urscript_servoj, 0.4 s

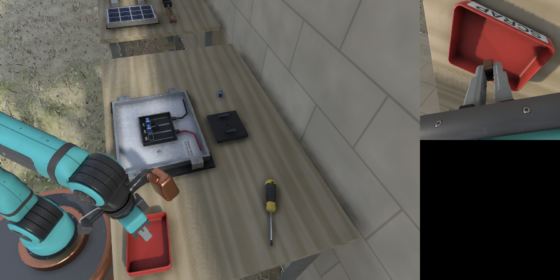R joints 56 -15 119 0 59 -65, 338 -413 60, 17 -24 -96, -13 96 -26, 12. Camera 293 -721 734, 41 52 -75, 80 -60 3
servoj([0.9831, -0.2663, 2.0739, 0.0066, 1.0375, -1.1368])
rq_move(227)

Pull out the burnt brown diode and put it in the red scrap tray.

servoj([0.9844, -0.2640, 2.0787, -0.0041, 1.0255, -1.1258])
rq_move(255)
